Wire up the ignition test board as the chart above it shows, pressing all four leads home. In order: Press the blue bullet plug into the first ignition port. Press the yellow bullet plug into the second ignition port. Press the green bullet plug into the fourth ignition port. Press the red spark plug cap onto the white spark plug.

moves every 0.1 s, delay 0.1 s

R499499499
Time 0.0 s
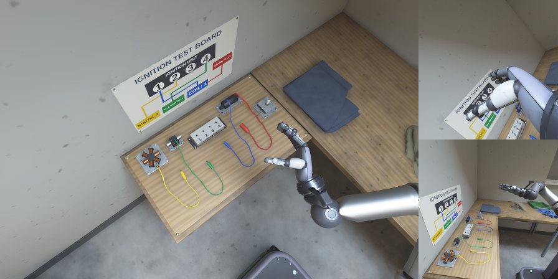C568 R539645306410487542542496590080t513490603i518589604m503590605r489590602e641648271

B504499500
B515495500
B529489500
B542484500
B552481500
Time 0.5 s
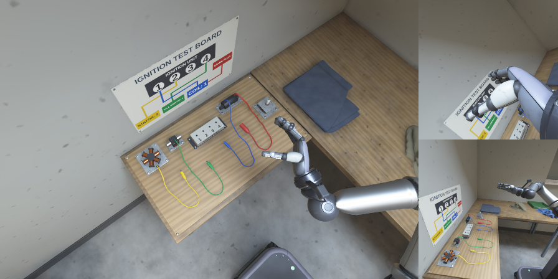C568 R537644312410487542542496590080t513490603i518589604m503590605r489590602e639648276

B558480500
R499500499 B558480499
B554481499
B546484500
B534488500
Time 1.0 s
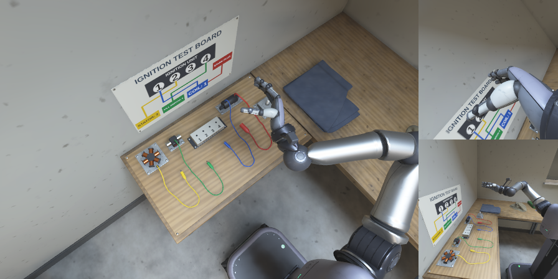C568 R525645342410487542543496590080t513490603i518589604m503590605r489590602e628648304

B519493500
hold
hold
hold
hold
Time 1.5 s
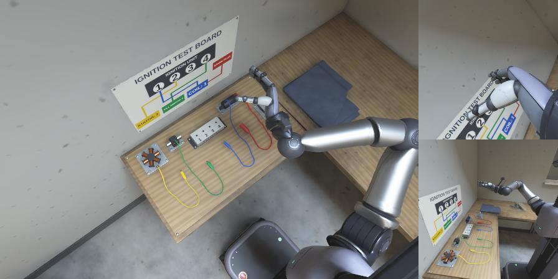C568 R523644348410487542543496590080t513490603i518589604m503590605r489590602e625648313

hold
hold
hold
hold
hold
